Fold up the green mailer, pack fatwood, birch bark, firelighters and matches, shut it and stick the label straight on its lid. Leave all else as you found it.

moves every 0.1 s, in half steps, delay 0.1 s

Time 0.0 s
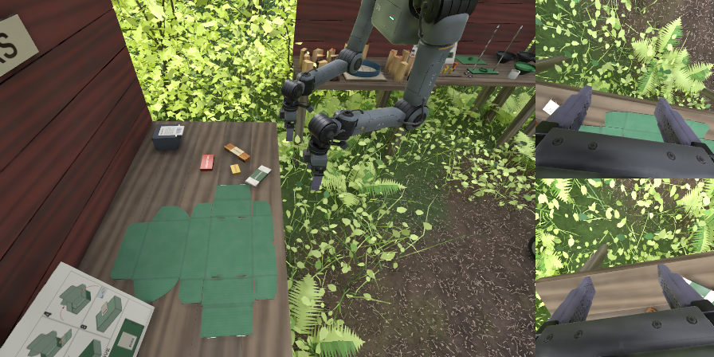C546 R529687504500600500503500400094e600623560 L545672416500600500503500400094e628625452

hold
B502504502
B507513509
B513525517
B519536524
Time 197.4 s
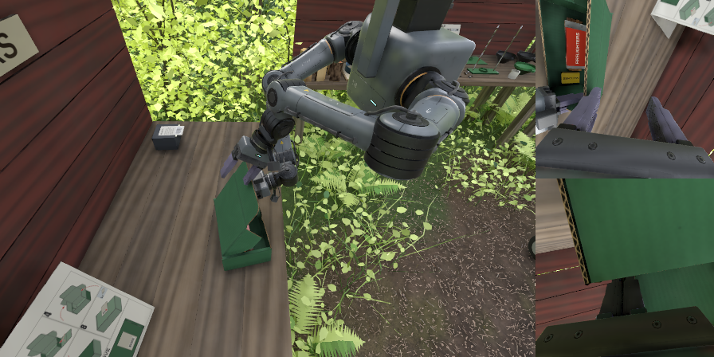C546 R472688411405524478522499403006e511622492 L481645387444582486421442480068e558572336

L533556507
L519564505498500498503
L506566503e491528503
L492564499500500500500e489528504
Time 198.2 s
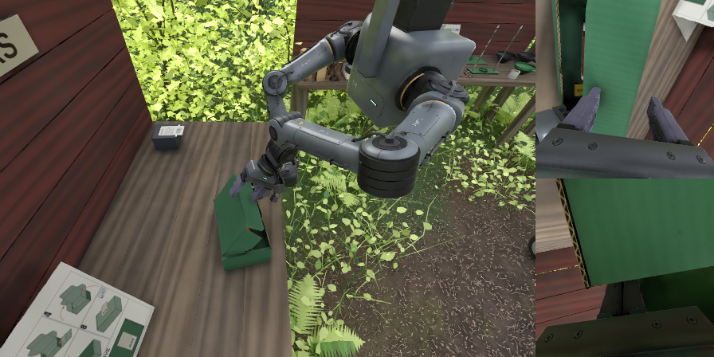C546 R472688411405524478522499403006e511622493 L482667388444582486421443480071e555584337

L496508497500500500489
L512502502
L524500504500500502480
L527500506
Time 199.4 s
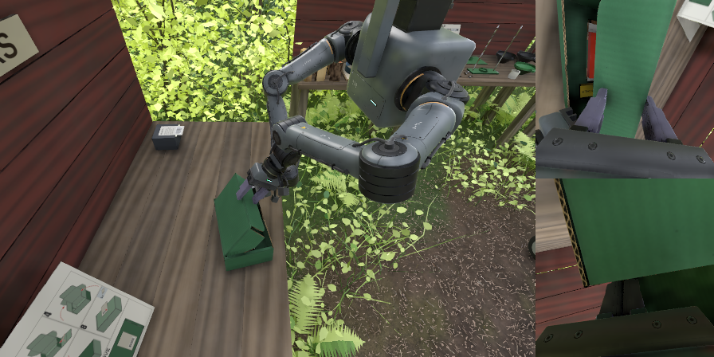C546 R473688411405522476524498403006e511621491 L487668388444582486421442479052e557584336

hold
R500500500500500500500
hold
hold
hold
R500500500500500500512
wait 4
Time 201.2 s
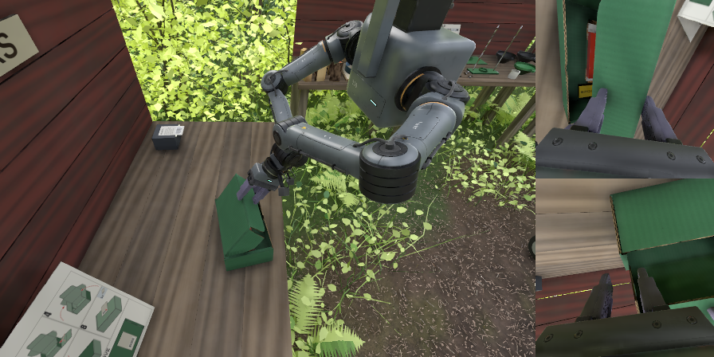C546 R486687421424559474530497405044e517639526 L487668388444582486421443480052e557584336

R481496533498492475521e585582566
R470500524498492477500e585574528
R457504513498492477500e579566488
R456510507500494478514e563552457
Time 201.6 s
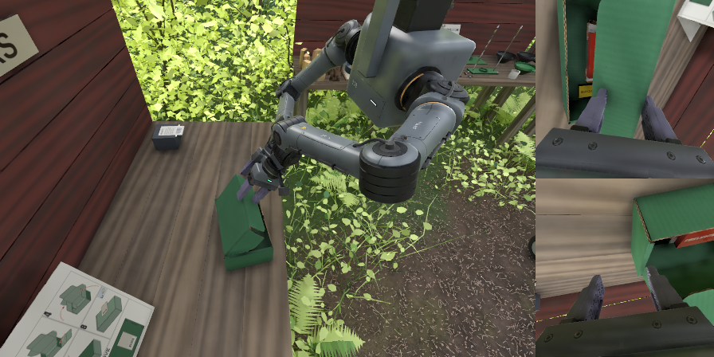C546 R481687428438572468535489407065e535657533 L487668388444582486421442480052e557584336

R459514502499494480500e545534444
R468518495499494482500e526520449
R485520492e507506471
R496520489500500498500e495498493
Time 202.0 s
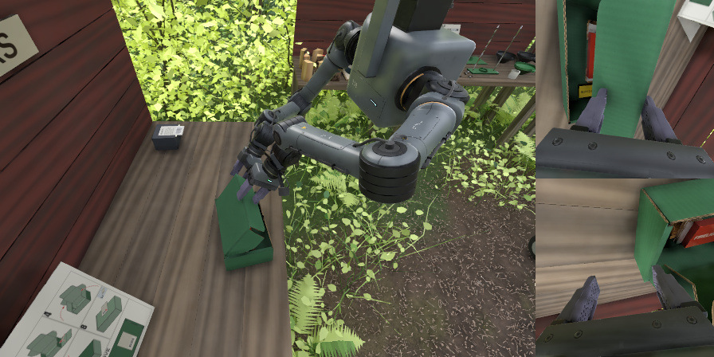C546 R473691428451580465538483409079e542662523 L487668388444582486421442480051e557584336

R501522492e491496503
R503522494500500500500e493496507
R506524501
R508526503
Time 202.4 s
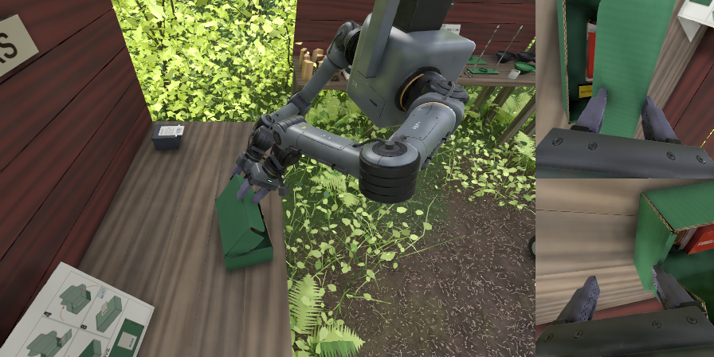C546 R473695426451580464538482409079e541661524 L487668388444582486421443480051e557584336

R507526505
hold
hold
L512506504
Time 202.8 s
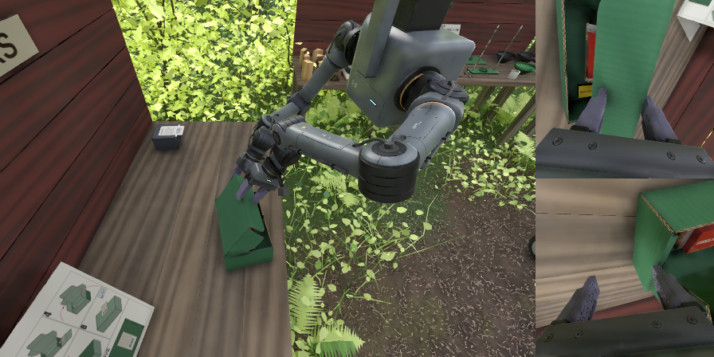C546 R473695426451579462537479410080e541661525 L487668388444582486421442480051e557584336

R508522503 L520510503
L526512504
L524512504
L514520500
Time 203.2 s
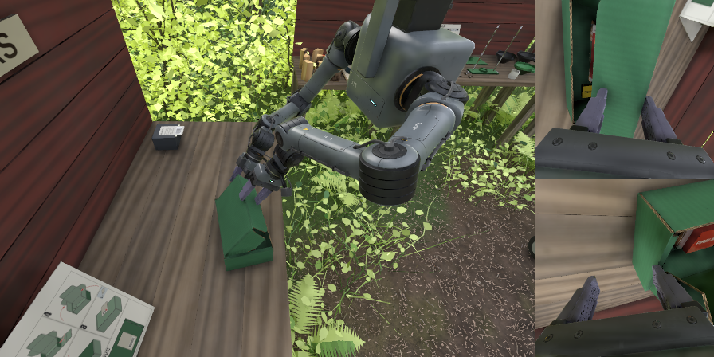C546 R473695426451579462537479410080e542661525 L490670389444582486421442480052e558586335

L504528499
L498534498
L498534498
L502532498
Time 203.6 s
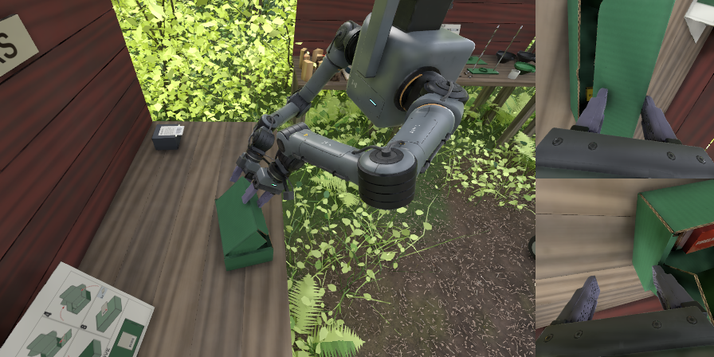C546 R473695426451579462537479410080e541661525 L491675389444582486421442480051e558589335

L502532498
L504532501e497510506
L506530501500500498504
L506526501
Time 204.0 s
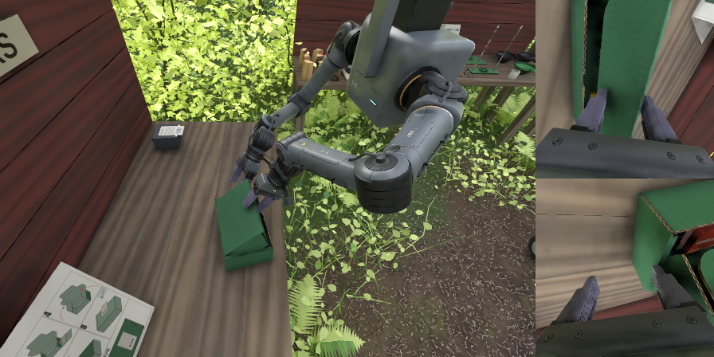C546 R473695426451579462537479410080e541661525 L491682389444582486421442480052e557592336

L506526499500500500508
L508526499
L508522501
L504514501
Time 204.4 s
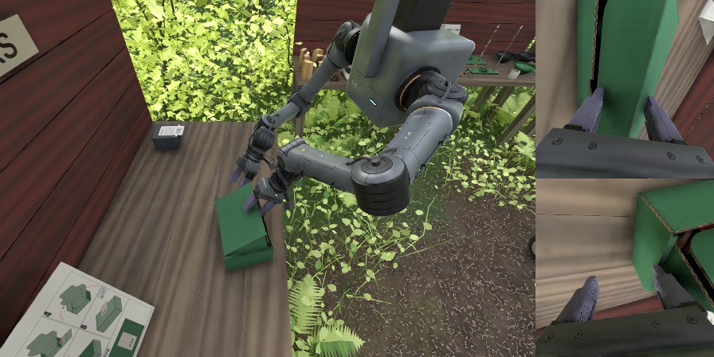C546 R473695426451579462537479410080e541661525 L493687389444582486421443480061e557595336

L502508500
hold
hold
L506508501500500500508
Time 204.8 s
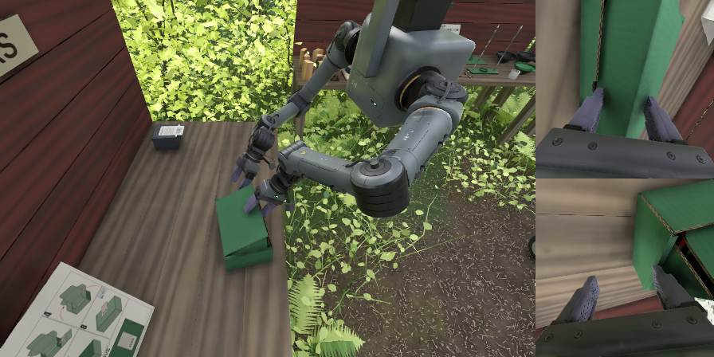C546 R473695426451579462537479410080e541661525 L493688390444582486421442480061e557595336

L512512502500500500518
L514514504
L514512504500500498522
L514510504
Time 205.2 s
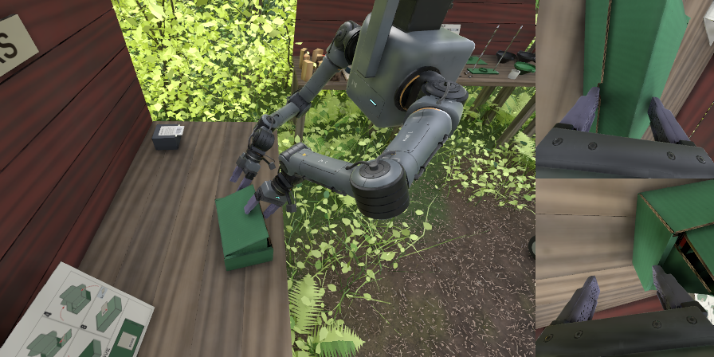C546 R473695426451579462537479410080e541661525 L495690390444582486421442480086e557597336

L516512503
L520520503501500494500
L528528504504500486500
L531532507505500481500
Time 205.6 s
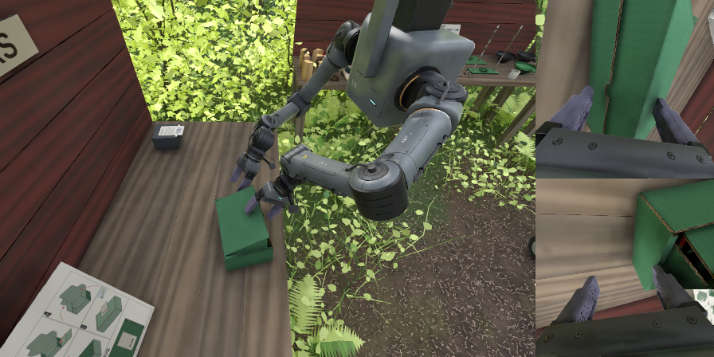C546 R473695426451579462537479410080e541661525 L497693391446583487419445480089e557598336

L529532507506500477500
L521528505505500483500
L514522502502500490500e493504507
L510514502e493500505
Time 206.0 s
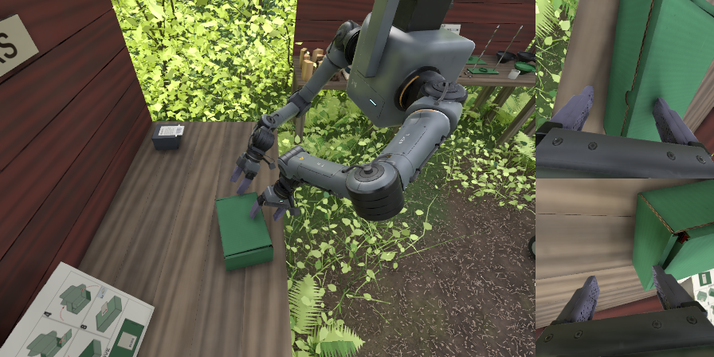C546 R473695426451579462537479410080e541661525 L502699392458590489413456478089e556600337

L504506501
hold
hold
R503490519514496502500 L510472502
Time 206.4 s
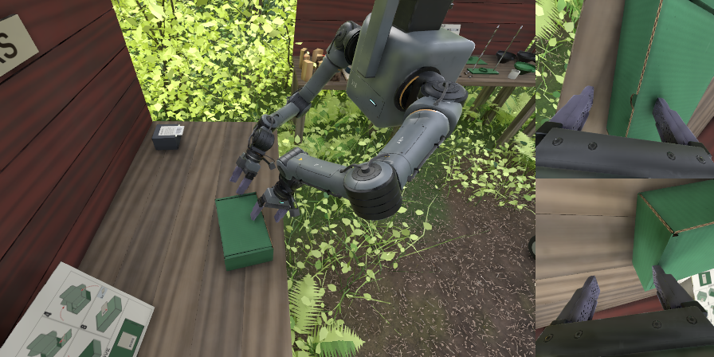C546 R473695426451579462537479410080e542661525 L502700392458590489412457478089e556600338

R496464540519492505494 L516442499
R472466562524486514500 L516438486
R447486581531482519490 L515450470
R435498593533480519500e460464558 L520466453e551472461
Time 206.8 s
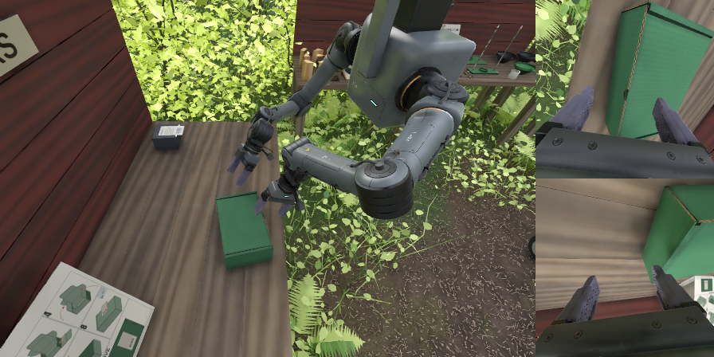C546 R468690439448580471547499412069e540660529 L506688389459590489412457478088e560593333

R437500593533478519495 L526478437e566478456
R439500592533478519500 L527484431e576488455
R441502592531478519495 L527486431e579490460
R439500592531478521500 L527484431
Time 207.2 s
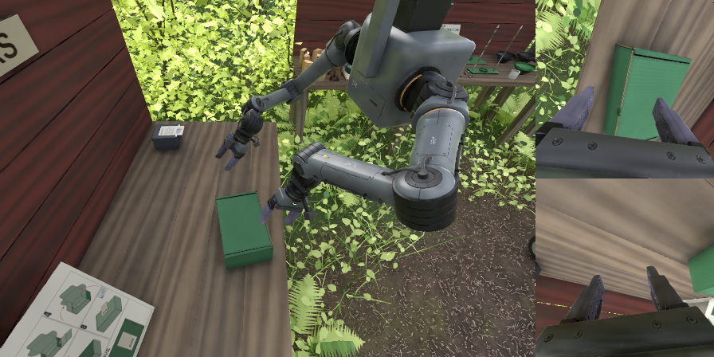C546 R454690460440578481559528424059e531650545 L512683374459590489412457478088e577589323

R439500592531478521496 L527484431
R439500590531478519500 L527486431
R439500590531478519495 L525486429
R439498590531480519500e488442553 L525484431
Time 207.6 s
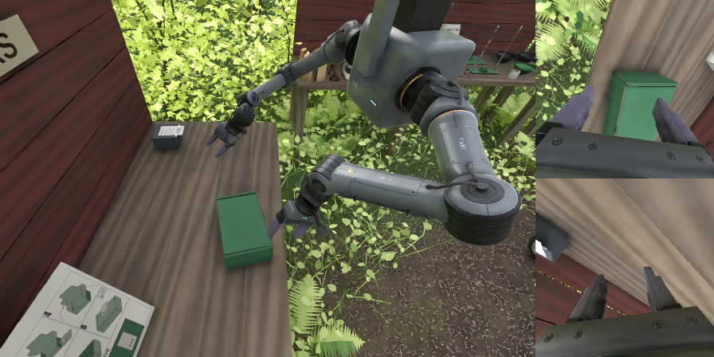C546 R440690480431571488564554445050e527638559 L518680358459590489412457478088e596589317

R439500590533480521495 L527484431
R437498589533478521500 L527484431
R441500588531478519495 L527486431
R439498588531478519500 L527486431
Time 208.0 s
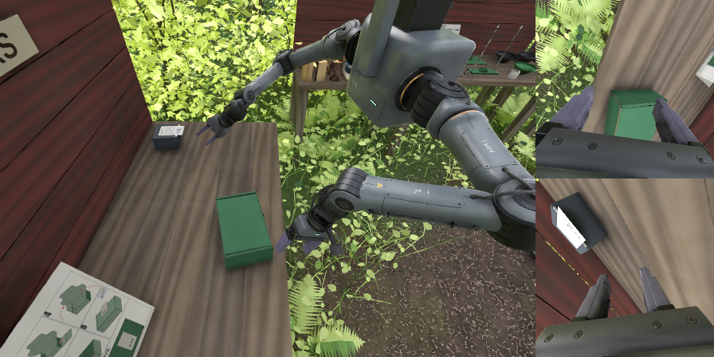C546 R427690500422562493561574472041e526628568 L524676343459590490412457478088e614589315

R439498588531478519496 L525484429
R439496588531478521500 L527484429
R445498580529480519500 L526486435
R468498550518488511500 L516492462
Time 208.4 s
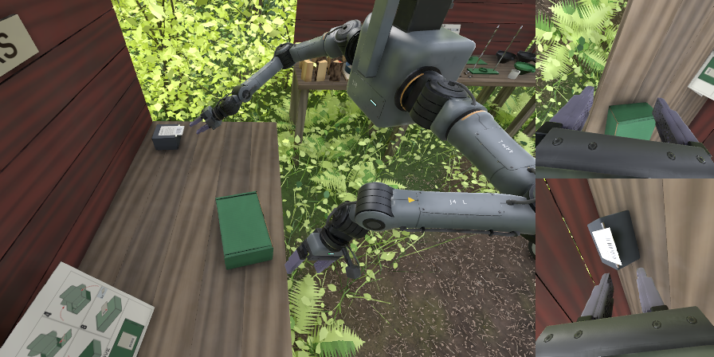C546 R413689519415551493552586501037e526623572 L530672328459590490412457478088e628590317

R490500515
L498500498
L498500500
hold
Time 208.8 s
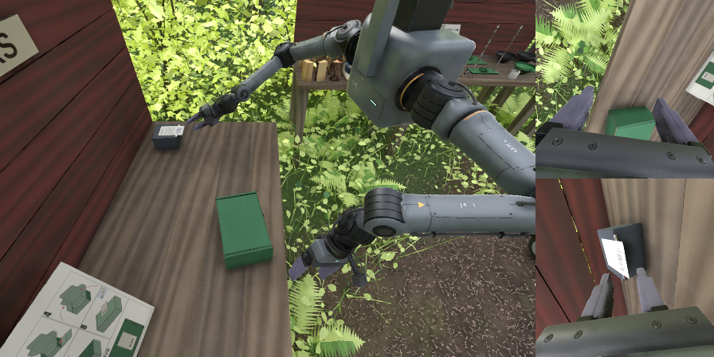C546 R412689521414550493550586504037e527623572 L530672326459590489412457478088e629590317

hold
hold
R502502498 L500500502
hold
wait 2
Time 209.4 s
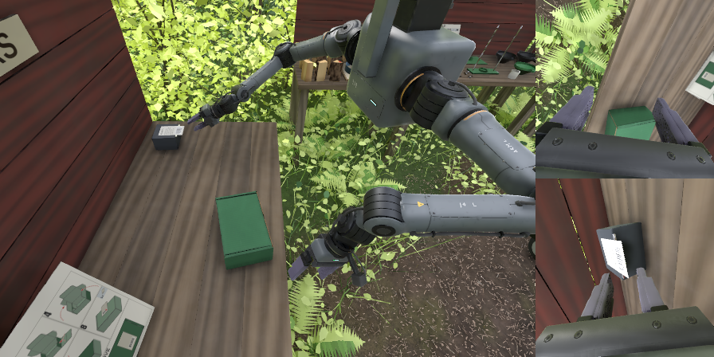C546 R412689521414550493550586504037e527623572 L530672326459590489412457478088e628590317

R479520503
R459538506e476516460
R453534503e473514455
R457520501
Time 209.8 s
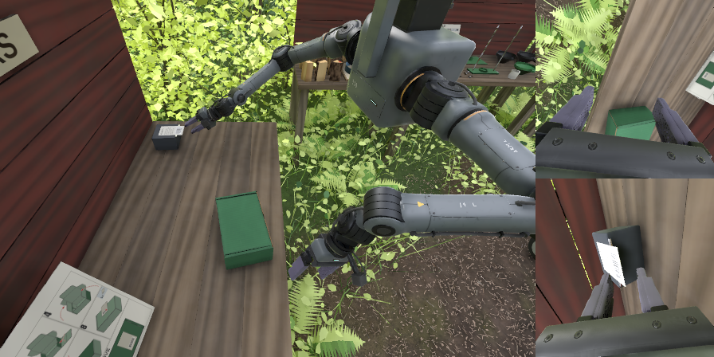C546 R405695522414550493550586504037e522625566 L530672326459590489412457478088e628590317

R465510501500502500500
R470500499500502500497
R474490498
R478486499
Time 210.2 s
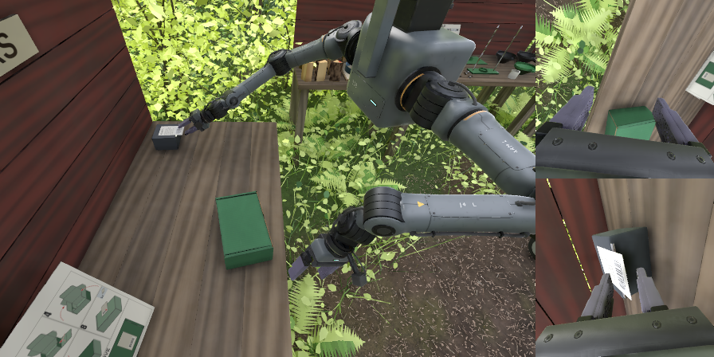C546 R398695522414550493550586503037e519627559 L530672326459590489412457478088e628590317

R488490500
hold
hold
R500500500500500500493
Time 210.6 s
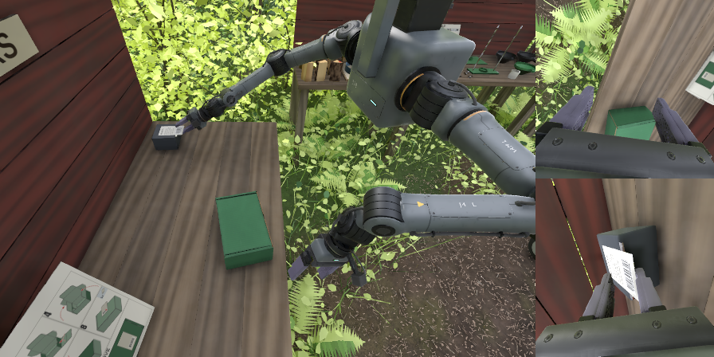C546 R397694522414550494550586503034e518626558 L530672326459590489412457478088e628590317

hold
R500500500500500500493
hold
R500502500500500500493
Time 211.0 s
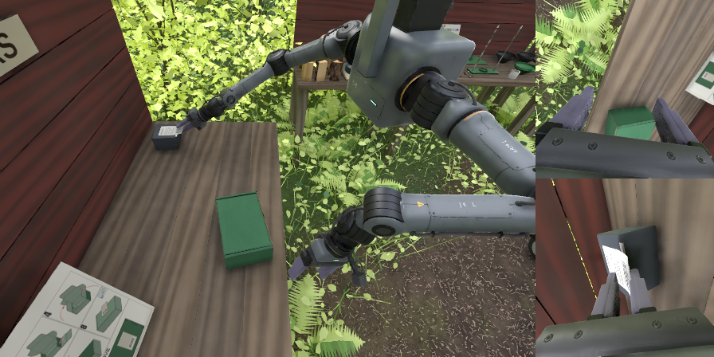C546 R396694522414550494550586503020e518626558 L530672326459590489412457478088e628590317

R500500500
R500500500500500500495
hold
R500500500500500500497
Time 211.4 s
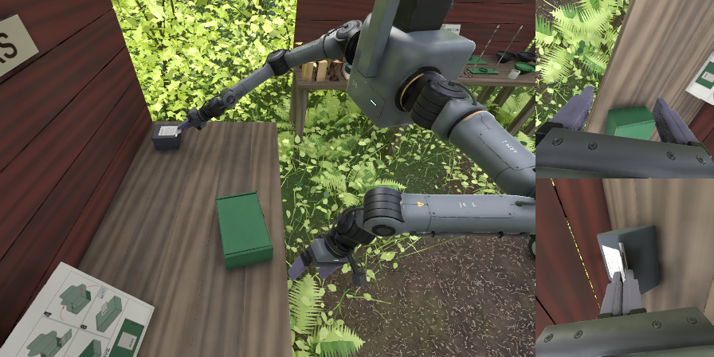C546 R396694522414550494550586503005e518626558 L530672326459590489412457478088e628590317

hold
hold
hold
R506490499
R510476500
